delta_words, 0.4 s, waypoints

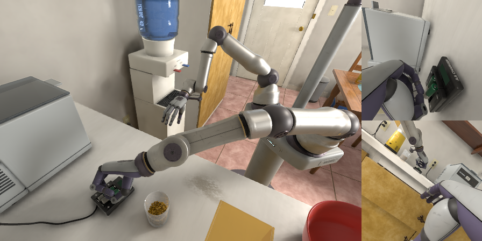R -17 579 731, -25 85 -46, -42 -52 -75, 106, tips 17 -12 136, 28 115 137, 5 116 138, -18 116 134. L -197 471 240, -43 71 -56, 88 18 -44, 0, tips 17 -44 114, 24 -56 114, 5 -36 98, -11 -31 88. Camera 700, 2 61 79, 100 -3 0

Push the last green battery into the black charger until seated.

R right 0t500500500i500501500m500500500r500500500 L right 6 down 5 away 8 tipaway 1 cw 1 tipright 1t501500498i500502498m500503492r500502491
